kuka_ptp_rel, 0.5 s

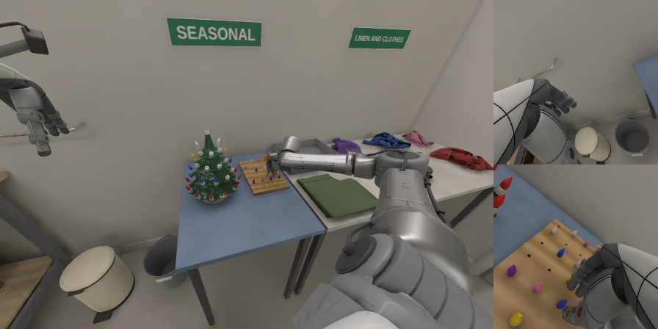R joints 21 85 -35 102 52 -51 56, 609 -596 69, 0 0 -100, 94 -35 0, 23, tips 15 31 134, 26 70 135, 7 70 135, -11 43 71. L joints 105 51 -58 86 -102 96 -124, 629 72 443, 0 0 -100, -100 0 0, 104, tips 9 10 133, 25 -112 135, 6 -113 135, -11 -113 131. Torso joints 668. Base. Head -37 33. Camera 126 -56 587, 67 -51 -55, -61 -80 0

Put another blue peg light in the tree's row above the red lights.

R: PTP_REL {A1 -1.30, A2 -2.82, A3 -0.81, A4 -1.85, A5 -3.32, A6 1.50, A7 0.58}
R: GRIP(5.5)
R: SET_thumb({thumb_x 1.8, thumb_y 6.7, thumb_z 0.0})
R: SET_index({index_x 0.0, index_y -6.9, index_z 0.0})
R: SET_middle({middle_x 0.0, middle_y -7.1, middle_z 0.1})
L: PTP_REL {A1 -0.02, A2 0.04, A3 0.01, A4 0.05, A5 0.01, A6 0.00, A7 0.01}
